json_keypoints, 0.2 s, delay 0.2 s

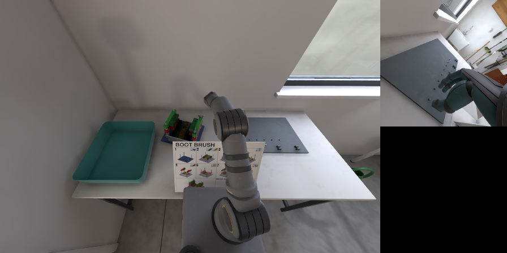R 553 -57 148, 0 0 -100, -9 -100 0, 27, tips 13 19 104, 20 59 105, 5 59 105. Base. Head 0 50. Camera 17 159 748, 64 0 -77, 0 -100 0
{"arm": {"points": [552.7, -57.2, 268.0, 554.9, -33.6, 148.0, 550.8, -80.6, 148.0], "thumb": [12.9, 19.3, 104.5], "index": [20.0, 59.1, 105.4], "middle": [5.4, 59.1, 105.4]}, "base": [0.0, 0.0, 0.000], "head": [0.000, 0.871]}

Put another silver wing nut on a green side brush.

{"arm": {"points": [504.4, -152.2, 234.3, 517.5, -132.2, 114.3, 492.1, -172.1, 114.2], "thumb": [12.7, 19.2, 104.5], "index": [20.0, 58.7, 105.7], "middle": [5.6, 59.5, 105.8]}}
